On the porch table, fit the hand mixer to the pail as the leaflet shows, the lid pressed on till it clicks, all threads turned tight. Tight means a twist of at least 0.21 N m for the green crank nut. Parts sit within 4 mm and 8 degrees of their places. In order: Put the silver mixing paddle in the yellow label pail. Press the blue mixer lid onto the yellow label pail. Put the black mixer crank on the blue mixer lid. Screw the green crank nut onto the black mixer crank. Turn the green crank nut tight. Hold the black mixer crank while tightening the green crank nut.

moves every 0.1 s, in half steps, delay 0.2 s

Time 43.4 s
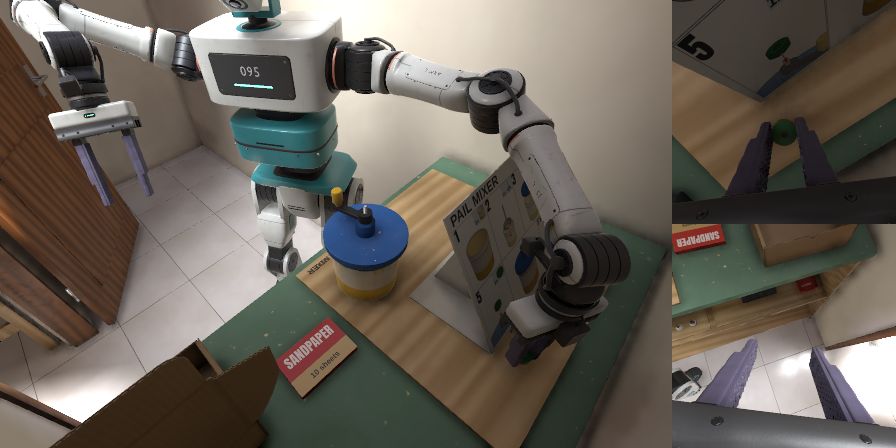C544 R392602379513591460405500470064e336534464 L573651317500600500595500532028e565568390

L423432517502464501500
L421434523501464503500
L421436529499464502500
L422438534502464501500
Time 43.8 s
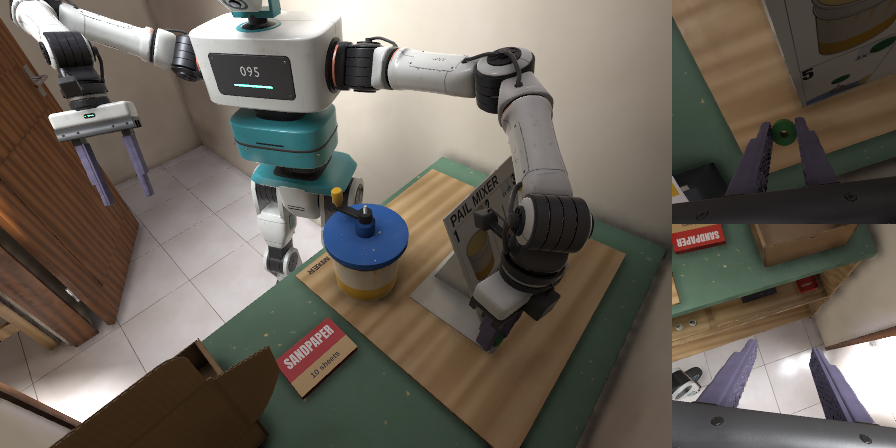C544 R392602379513591460405500470064e336534464 L556636319501600500583500556028e568561393

L422442540502464501500
L423444544502464501500
L426448552502464501500
L427450556501466503500
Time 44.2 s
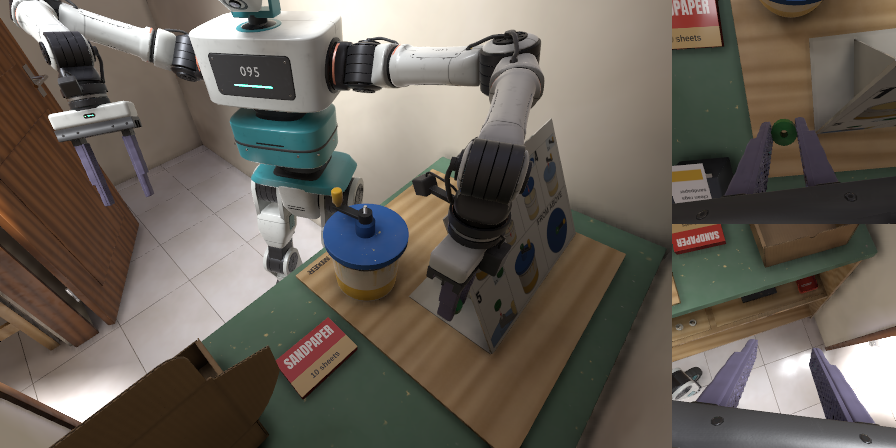C544 R392602379513591460405500470064e336534464 L539622327501600499565500576028e569556396

L429454563501466503500
L432456568504464501500
L435458571504464501500
L436460574502466501500
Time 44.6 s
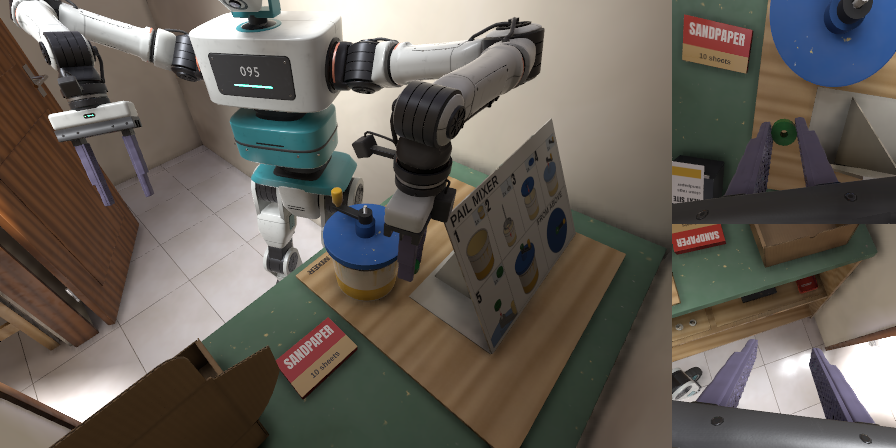C544 R392602379513591460405500470064e336534464 L523611340500600499543501590028e570552398

L441464580502466501500e496474507
L446466581501466503500e496470511
L459474569501472503500
L471482552504480501500
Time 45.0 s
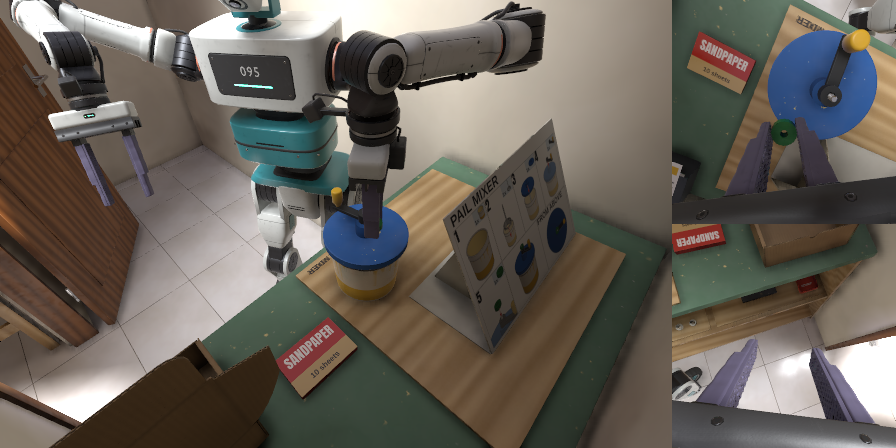C544 R392602379513591460405500470064e336534464 L511604354501600499521501598028e570548399

L485492527504490501500
L495498509
hold
hold
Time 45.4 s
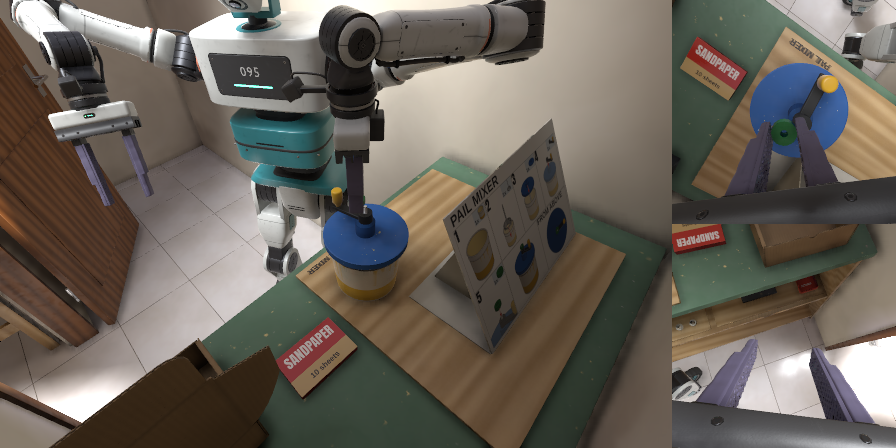C544 R392602379513591460405500470064e336534464 L505600365500600500506500600028e570544401

L510506514
L520514530
L521522528
L513528519
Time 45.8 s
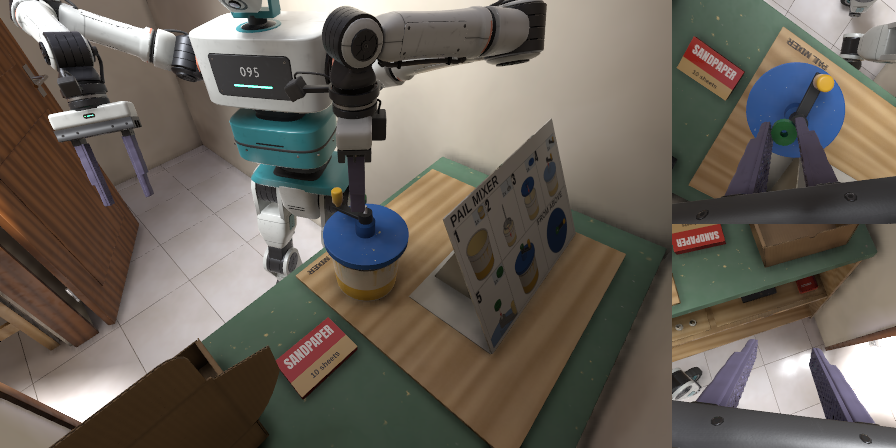C544 R392602379513591460405500470064e336534464 L506601367500600500506500600028e571545401

L505528510
L501524503
L500520500
L500518500
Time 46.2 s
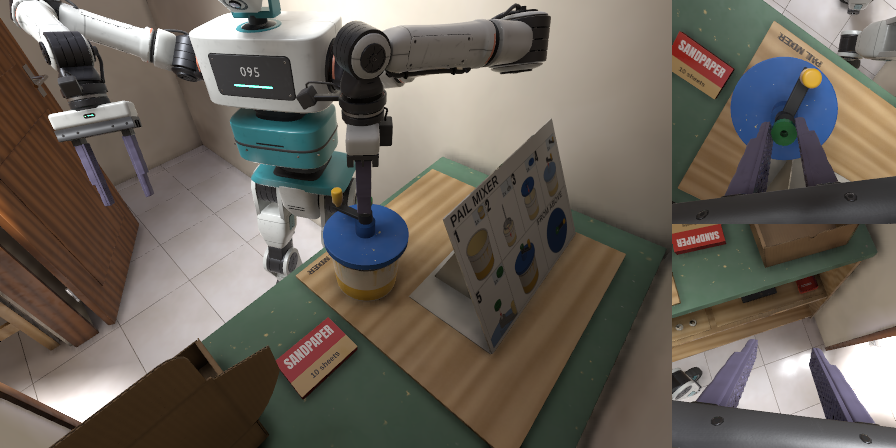C544 R392602379513591460405500470064e336534464 L508605371500600500506500600028e575550404

L501514498
hold
hold
R528500503497496497460 L499502497500546500500
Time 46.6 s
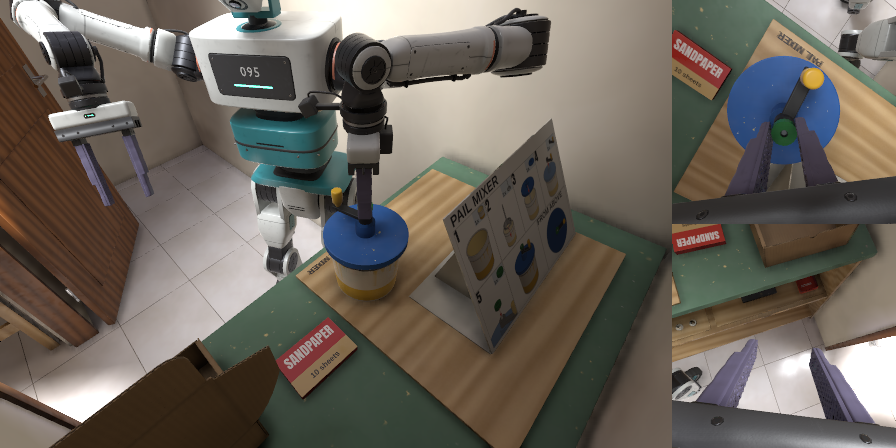C544 R392602379513591460405500470064e336534464 L509609371500600500506500600028e575551404

R561500505494490494460 L499502497500592500500e500498500
R588500507492484491460 L500502500500610500500
R603500508491482489500 L500502500500610500500
R613500509487480487460e523486468 L500502500500610500500
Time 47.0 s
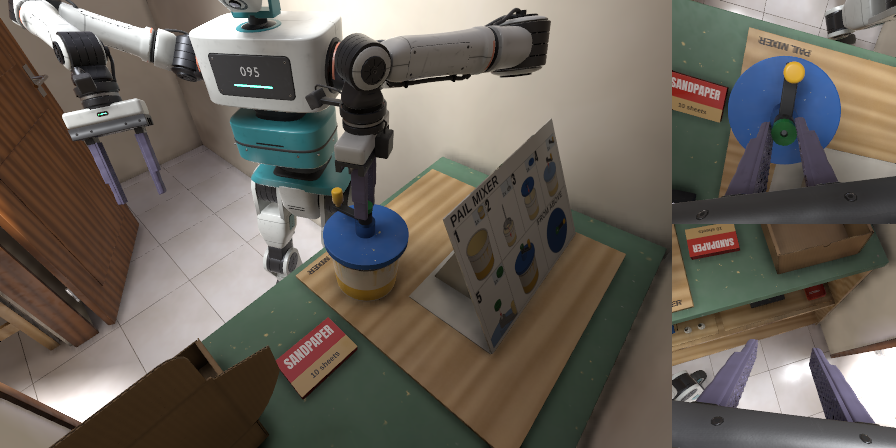C544 R399602380516589458406501466064e337533463 L508609370500600500538500592028e575551404

R614498512487480487470e528482467 L500502500500610500500
R612498511487482487500e533482462 L500502500500610500500
R610500510485482487500e537484457 L500502500500610500500
R612498511485482487500e542484455 L500502500500612500500
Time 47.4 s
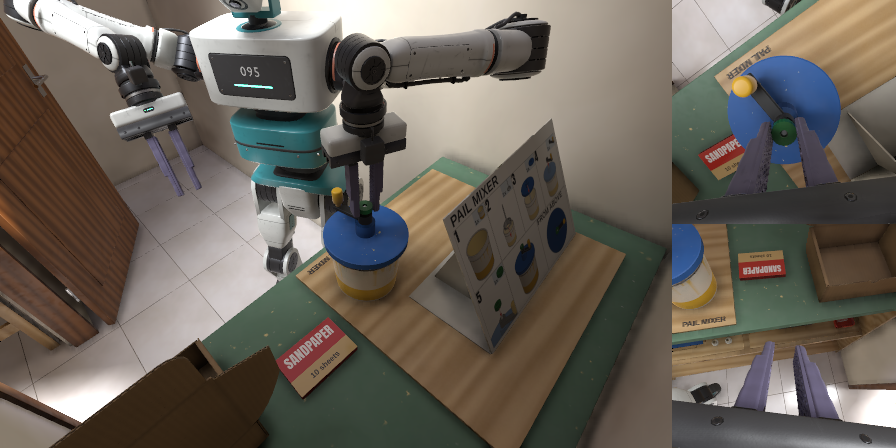C544 R425602383531583454413505452021e342530455 L509609371500600500597500524028e575553403

R612498511485482489500e550486451 L498502499500612500500
R612498511485482489500e553492448 L498502499500610500500
R612496511483482488500e554500442 L498502499500610500500
R610496510483484488500e556514436 L498502499500610500500
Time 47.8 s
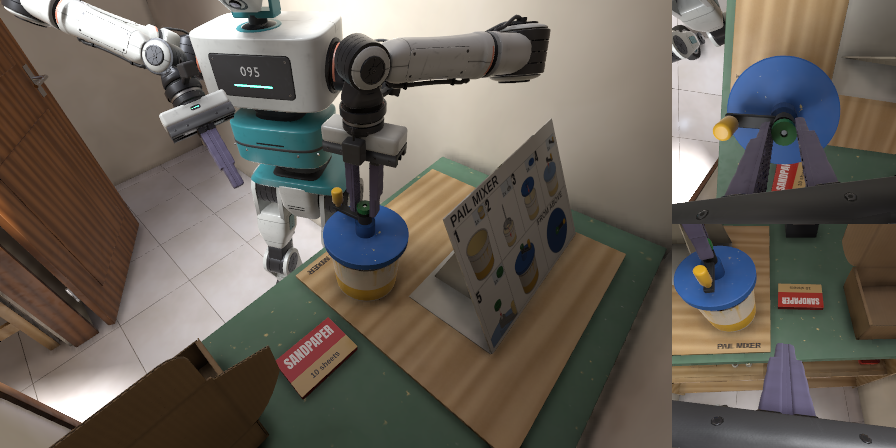C544 R450602386544575450420506440000e352526445 L509609371500600500583500444028e575554403

R610498510483484488500e558528432 L498502499500610500500
R611496508481484488500e561536434 L498502499502610501500
R607494507481486488500e565542437 L498502499502610501500
R599496507482488490500e567542444 L498502499500610500500
